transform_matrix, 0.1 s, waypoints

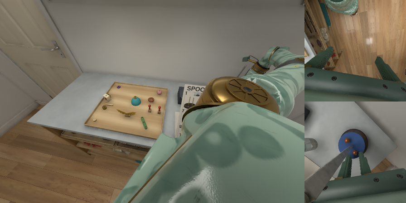R -46 -814 133, 22 -5 -97, -18 -98 1, 20. L 349 264 326, 0 0 -100, 0 100 0, 110. Base. Head -55 48. Camera 112 -64 550, 38 -55 -74, -82 -57 0
right matrix: 0.957 -0.183 0.223 -0.046 -0.177 -0.983 -0.049 -0.814 0.228 0.007 -0.974 0.133; gripper: 0.020
left matrix: -1.000 0.000 -0.001 0.349 0.000 1.000 0.000 0.264 0.001 0.000 -1.000 0.326; gripper: 0.110
base: 0.000 0.000 0.000
head: -0.959 0.839

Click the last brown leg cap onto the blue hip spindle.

right matrix: 0.958 -0.181 0.222 -0.041 -0.176 -0.983 -0.044 -0.815 0.226 0.003 -0.974 0.130
left matrix: -1.000 -0.001 0.001 0.349 -0.001 1.000 -0.001 0.264 -0.001 -0.001 -1.000 0.326
base: 0.000 0.001 0.000
head: -0.954 0.838
